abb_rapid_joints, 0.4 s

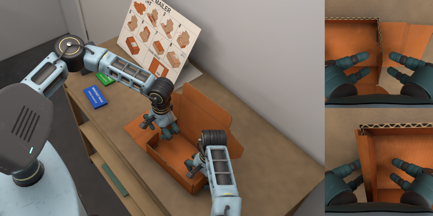R joints 85 32 -96 87 -90 84 139, 500 -132 14, -7 -1 -100, -9 100 0, 49, tips 19 -33 116, 19 33 116, -19 32 116, -19 -32 116. L joints 102 26 -109 92 -79 77 158, 487 82 65, 0 0 -100, -9 100 0, 36, tips 19 26 110, 19 -26 111, -19 -26 110, -19 26 110. Torso joints 676. Base. Camera 83 -454 1018, 39 50 -77, 79 -61 0
T_ROB_R: MoveAbsJ [85.4,32.5,-95.7,86.5,-90.4,84.2,139.2], vmax, fine, tool0;
T_ROB_R: g_MoveTo 48.9;
T_ROB_R: Set_thumb [18.6,-32.6,116.0];
T_ROB_R: Set_index [18.6,32.5,116.0];
T_ROB_R: Set_middle [-18.6,32.1,115.6];
T_ROB_R: Set_ring [-18.6,-32.4,115.8];
T_ROB_L: MoveAbsJ [102.4,26.3,-108.7,92.2,-79.2,76.7,158.0], vmax, fine, tool0;
T_ROB_L: g_MoveTo 35.6;
T_ROB_L: Set_thumb [18.6,25.8,110.1];
T_ROB_L: Set_index [18.6,-26.1,110.5];
T_ROB_L: Set_middle [-18.6,-25.8,110.0];
T_ROB_L: Set_ring [-18.6,25.6,110.3];
Set_torso [676.1];
Set_base [0.0,0.0,0.0];

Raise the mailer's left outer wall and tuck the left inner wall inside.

T_ROB_R: MoveAbsJ [86.4,33.0,-95.3,88.7,-91.8,83.3,140.9], vmax, fine, tool0;
T_ROB_R: g_MoveTo 64.8;
T_ROB_R: Set_thumb [18.6,-40.8,124.9];
T_ROB_R: Set_index [18.6,41.2,125.9];
T_ROB_R: Set_middle [-18.6,41.0,125.6];
T_ROB_R: Set_ring [-18.6,-41.1,125.7];
T_ROB_L: MoveAbsJ [102.2,49.8,-106.2,103.1,-77.0,71.9,145.3], vmax, fine, tool0;
T_ROB_L: g_MoveTo 36.0;
T_ROB_L: Set_thumb [18.6,26.1,110.2];
T_ROB_L: Set_index [18.6,-26.8,110.7];
T_ROB_L: Set_middle [-18.6,-26.7,110.2];
T_ROB_L: Set_ring [-18.6,26.2,110.3];
